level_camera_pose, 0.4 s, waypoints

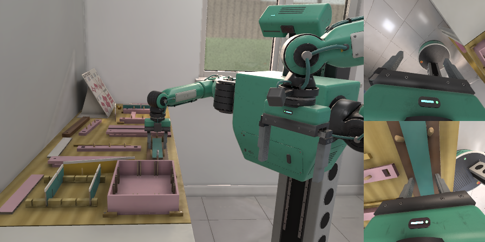R -93 474 1360, 0 100 0, 100 0 9, 57. L 214 232 582, 0 100 0, -62 0 78, 110. Base. Camera 506, 1 25 97, 100 -4 0
R477619590500600500600500509057 L554558396500600500438500578110 B500500500

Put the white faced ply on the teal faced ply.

R475608590499600500600501508057 B500501500
